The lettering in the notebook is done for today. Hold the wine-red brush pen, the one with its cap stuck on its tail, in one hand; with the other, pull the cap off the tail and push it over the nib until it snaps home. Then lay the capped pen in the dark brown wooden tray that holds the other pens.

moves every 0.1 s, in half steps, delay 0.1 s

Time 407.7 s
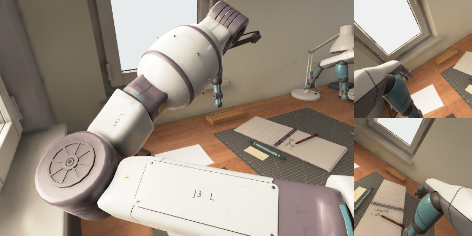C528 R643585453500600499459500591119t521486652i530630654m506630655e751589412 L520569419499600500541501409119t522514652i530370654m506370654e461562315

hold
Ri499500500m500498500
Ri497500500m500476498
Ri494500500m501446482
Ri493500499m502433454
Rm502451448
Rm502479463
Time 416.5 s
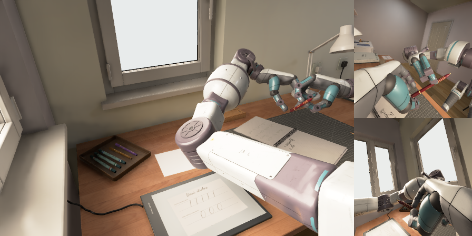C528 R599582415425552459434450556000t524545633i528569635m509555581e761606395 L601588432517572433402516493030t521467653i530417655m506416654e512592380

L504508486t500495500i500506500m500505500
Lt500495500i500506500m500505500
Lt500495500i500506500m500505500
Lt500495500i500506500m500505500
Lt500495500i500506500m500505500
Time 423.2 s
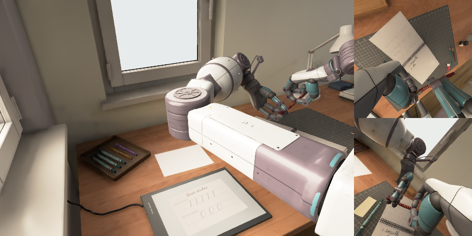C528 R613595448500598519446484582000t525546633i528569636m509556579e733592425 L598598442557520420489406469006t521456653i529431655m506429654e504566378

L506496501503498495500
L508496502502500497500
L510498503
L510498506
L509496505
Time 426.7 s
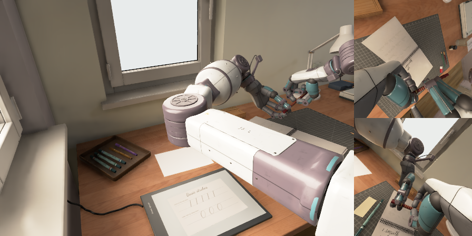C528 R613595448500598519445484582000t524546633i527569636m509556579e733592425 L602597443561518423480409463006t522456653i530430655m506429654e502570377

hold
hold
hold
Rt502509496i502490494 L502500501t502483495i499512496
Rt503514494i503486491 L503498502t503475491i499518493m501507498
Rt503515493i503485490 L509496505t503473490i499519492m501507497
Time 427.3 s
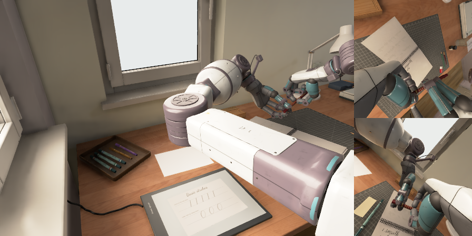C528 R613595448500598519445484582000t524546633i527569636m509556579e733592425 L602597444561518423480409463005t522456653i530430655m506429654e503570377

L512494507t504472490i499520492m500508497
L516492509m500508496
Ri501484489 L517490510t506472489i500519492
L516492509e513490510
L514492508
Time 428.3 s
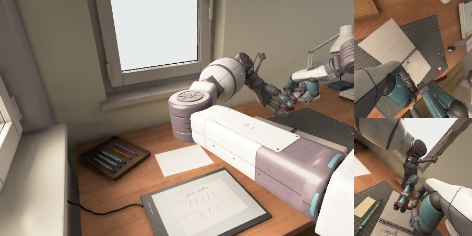C528 R613594449500598519446484583000t522547633i529569636m509556579e733592425 L605596446561518423480409463005t519455653i528431655m505428654e506569379

L488504493
Rt506515493 L493502496
hold
hold
Rt504511494i501488492 Lt505474490
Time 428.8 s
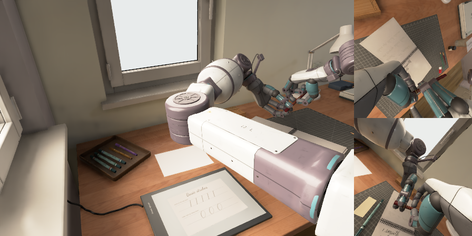C528 R612595448500598519446484582000t523546633i529569636m509556579e733592425 L603596444561518423480409463004t521455653i528431655m506429654e504570378

Rt501504498i500496497
Rt500499500i500501500 Lt504476491i501518493m501507497
hold
Rt500499500i500501500
Rt500499500i500501500 L498500499
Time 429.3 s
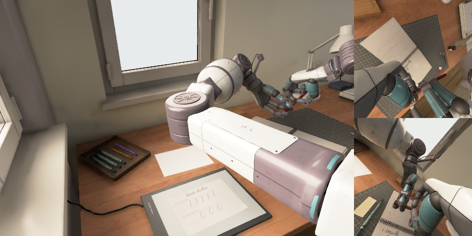C528 R612595448500598519446484582000t523545633i529570636m509556579e733592425 L603596444561518423480409463004t522455653i530430655m506429654e504570378

Rt500496500i500504500 Lt503477492m500507497
Rt500492501i499508500m500499504 L500500500i498517493
Rt501489500i498510499m500500507
Rt501491500i498509499m500500507
Rt501496500m500500508
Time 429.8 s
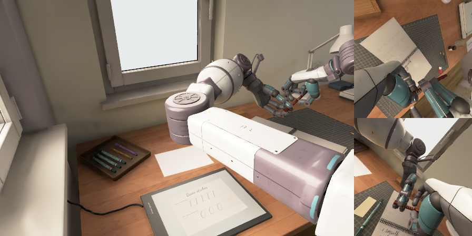C528 R612595448500598519446484582008t523538634i528577636m509555583e733592425 L603596444561518423480409463005t522455653i530431655m506429654e504570378

Ri499503500m500499506
Rm500499505
Rm500500503
hold
hold
R500496500 L497500501
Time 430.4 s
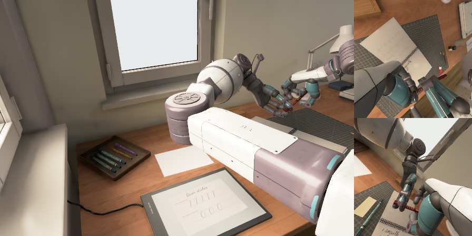C528 R612595448500598519446484582015t524534634i526583635m509555592e733592425 L603596444561518423480409463005t522455653i529431655m506429654e504570378

R504480498 L480504498497494505500
R506464497 L462508494496488511500
R509458496 L439510490494482518500e456474465
R514460499 L422510487494478522500e447466455
R519464504 L416510486495476525500e446466450
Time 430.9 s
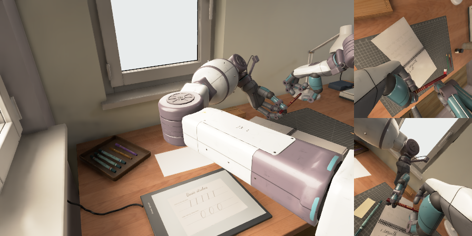C528 R614589448500598519445484582015t524534634i526583635m509555593e732589426 L595598443566521428490407465005t522455653i529431655m506429654e498567373

R524464507 L416510486494476526500e450466450
R529464510 L413512486492474525500e455466453
R531466511 L413510486492474525500e461468456
R526472511 L416510486492476525500e465468457
R520480509 L416510486494476526500e469468459
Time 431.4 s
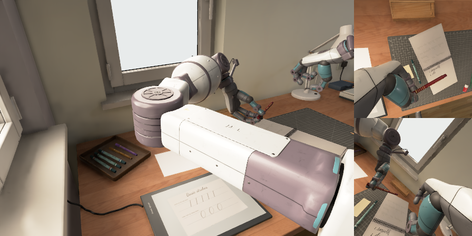C528 R620579450500598519445484582015t524534634i526583635m509555593e737584424 L573602440576533444520406472005t522455653i529431655m506429654e485558360

R511490504 L415508487494476526500e472468461
L415508487492476525500e476472463
R500500500 L418508487491474527500e479470465
L418508487491476527500e483472469
L418508487492476525500e485472470
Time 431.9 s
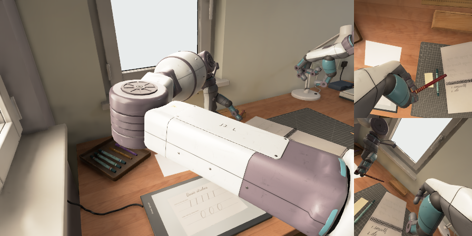C528 R623576451500598519445484582015t524534634i526583635m509555593e739582423 L549605437578548460547413487005t522455653i529431655m506430654e477550348

L419506488492476525500e487474471
L419506488493476528500
L421510489493476528500
L421508489492474525500t502477491m500506497
Re499500502 L421508489492474525500e494480483
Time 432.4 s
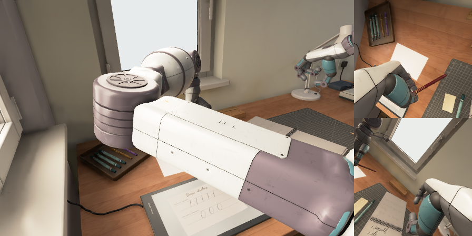C528 R623576451500598519445484582015t524534634i526583635m509555593e739582423 L527607434572564474568427507005t522455653i529431655m506430654e473545340

L423508490491476527500e498478487
R500500500 L424508491491476527500e500484493
L424510491491476527500e499486490
L423510492494476526500e500486493
L425510493494474526500e503486499
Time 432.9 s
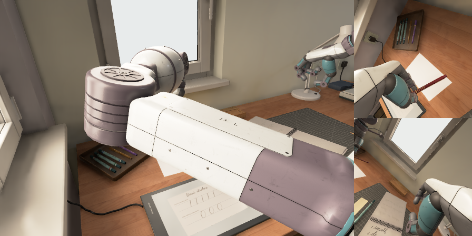C528 R623576451500598519446484582015t524534634i526583635m509555593e739582423 L505610432560579485578446530005t521455653i529431655m506429654e471540336

L426512492491474527500
L428514493491476527500
L429512495491476527500
L429514495492474525500e509492512
L431516495492474525500
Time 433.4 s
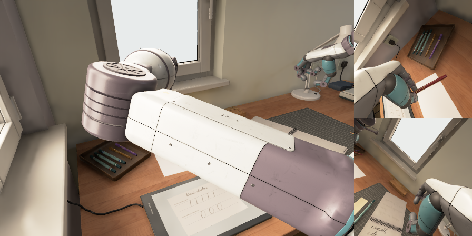C528 R623576451500598519446484582015t524534634i526583635m509555593e739582423 L483614430542590492579468553005t521455653i529431655m506429654e472539337

L431518495491476527500
L431520495491476527500
L432520497493474528500
L431522499494476526500
L425526498493482519500e514514531
